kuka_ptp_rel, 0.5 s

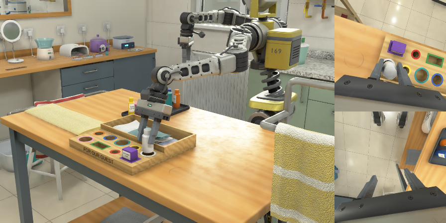R joints 100 10 -92 86 -80 90 -121, 429 25 183, 0 1 -100, -31 95 1, 75. L joints 103 117 -104 58 75 -64 -148, 74 830 83, 3 39 -92, 100 -6 0, 36. Torso joints 433. Base. Camera -644 1752 553, 54 -78 -31, -82 -57 1

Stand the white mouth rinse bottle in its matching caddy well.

L: PTP_REL {A1 0.53, A2 -0.21, A3 -1.11, A4 -0.74, A5 0.33, A6 0.74, A7 -0.32}
L: GRIP(33.3)
